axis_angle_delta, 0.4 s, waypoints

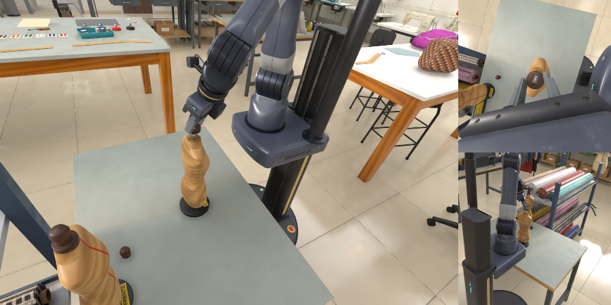R 398 117 1098, 18 -38 -91, -84 -54 5, 36. Base. Camera 576 607 1448, -40 -65 -65, -89 45 9

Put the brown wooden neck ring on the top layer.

position: 0.0 0.0 -0.4; rotation: -0.99 0.05 0.13 0.4; gripper: 0.0
base: 0.0 0.0 0.0
